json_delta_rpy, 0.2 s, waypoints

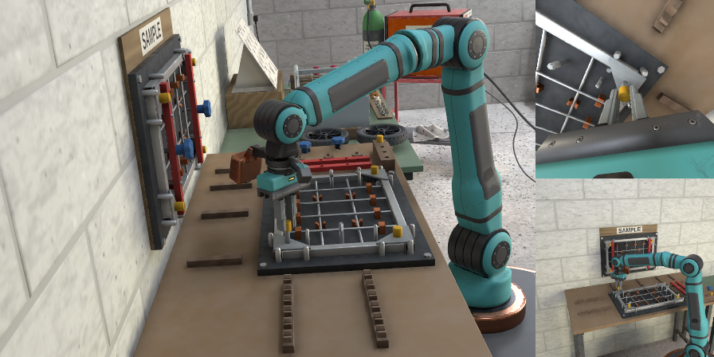R 544 443 86, 1 0 -100, 65 76 1, 18. Camera 380 1728 663, 14 -93 -34, -99 -12 -8

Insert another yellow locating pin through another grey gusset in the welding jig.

{"arm": {"position": {"x": 0.4, "y": 0.4, "z": -3.8}, "rotation": {"roll": -0.1, "pitch": 0.2, "yaw": 0.1}, "grip": 0.00}}
